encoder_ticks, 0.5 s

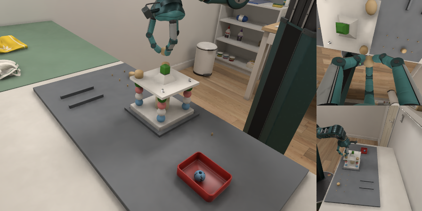R joints -16 13 101 44 -113 101, 404 163 191, 0 0 -100, 39 -92 0, 20, tips 0 -19 151, 15 9 151, -16 9 151. Torso joints 836. Base. Camera 425 835 429, -1 -83 -56, -100 -2 5
1871,2198,3198,2546,762,3196,20,0,-19,151,15,9,151,-16,9,151,836,0,0,2048

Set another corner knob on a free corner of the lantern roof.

1681,2185,3232,2551,763,3234,5,0,-9,146,1,1,143,-1,0,142,836,0,0,2048
